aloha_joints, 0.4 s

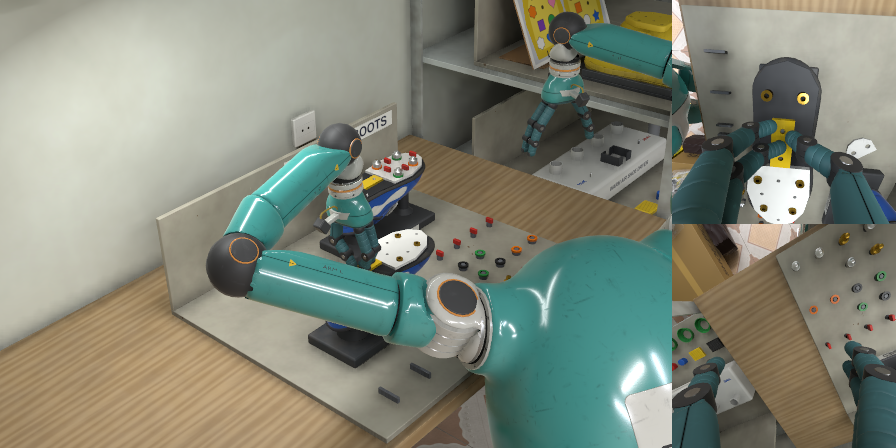R joints 154 76 -103 83 -62 100 127, 543 -275 217, 0 0 -100, 0 100 0, 126, tips 0 -75 146, 12 74 147, -12 74 147. L joints 147 100 -85 126 -56 98 85, 369 262 170, -3 -7 -100, 91 42 -5, 3, tips 0 10 145, 12 -16 147, -12 -4 144. Torso joints 334. Base. Camera -942 798 1076, 81 -31 -50, -38 -92 -5
[2.567, 1.738, -1.492, 2.197, -0.971, 1.703, 1.476, 0.02, 0.000, 0.010, 0.145, 0.012, -0.016, 0.147, -0.012, -0.004, 0.144, 2.690, 1.322, -1.798, 1.451, -1.076, 1.744, 2.216, 1.00, 0.000, -0.075, 0.146, 0.012, 0.074, 0.147, -0.012, 0.074, 0.147, 0.334, 0.000, 0.000, 0.000]

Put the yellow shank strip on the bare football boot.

[2.561, 1.740, -1.494, 2.202, -0.977, 1.696, 1.476, 0.00, 0.000, 0.003, 0.142, 0.012, -0.007, 0.144, -0.012, -0.004, 0.144, 2.690, 1.322, -1.798, 1.451, -1.076, 1.744, 2.216, 1.00, 0.000, -0.075, 0.146, 0.012, 0.074, 0.147, -0.012, 0.074, 0.147, 0.334, 0.000, 0.000, 0.000]
